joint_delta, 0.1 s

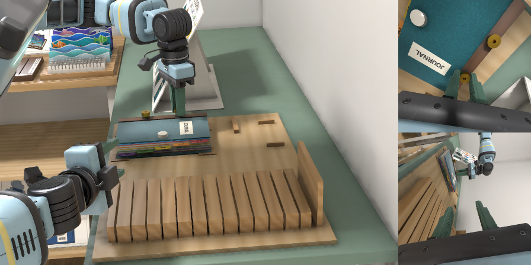R joints 16 69 -20 144 130 -13 0, 335 -125 144, 36 93 -8, -8 12 99, 45. L joints 103 64 -77 116 80 -89 73, 457 316 65, 0 -1 -100, -36 93 -1, 20. Torso joints 329. Base. Camera 446 -1199 628, 4 92 -38, 100 -6 -5

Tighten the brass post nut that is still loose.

R501501500501500501501500 L520502477500505509227480 B500500500
